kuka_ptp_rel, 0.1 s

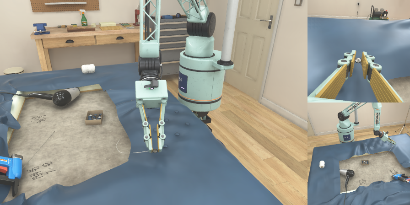R joints -41 51 126 144 52 2, 550 663 891, 20 79 -58, 97 -24 0, 19. Torso joints 149. Base. Camera 765 1291 1375, -29 -85 -44, -95 32 -1

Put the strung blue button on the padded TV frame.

PTP_REL {A1 -1.48, A2 0.46, A3 -0.42, A4 0.89, A5 0.03, A6 -0.10}
GRIP(14.2)
